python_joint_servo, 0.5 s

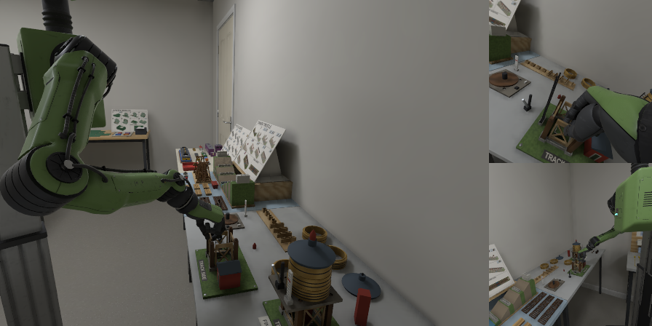R joints -41 47 125 -47 73, 315 -323 104, 13 14 -98, 89 -45 5, 0, tips 15 39 124, 23 54 125, 6 54 125, -10 38 59. Torso joints 831. Base. Camera -96 -922 524, 65 72 -26, 75 -66 3
arm.servo_j([-0.718, 0.822, 2.184, -0.829, 1.276])
arm.gripper.move(0.000)
arm.move_thumb(0.015, 0.039, 0.124)
arm.move_index(0.023, 0.054, 0.125)
arm.move_middle(0.006, 0.054, 0.125)
arm.move_ring(-0.010, 0.038, 0.059)
torso.move(0.831)
base.move(0.000, 0.000, 0.000)

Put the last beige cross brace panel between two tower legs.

arm.servo_j([-0.705, 0.786, 2.156, -0.809, 1.239])
arm.move_thumb(0.016, 0.050, 0.121)
arm.move_index(0.023, 0.049, 0.124)
arm.move_middle(0.006, 0.049, 0.123)
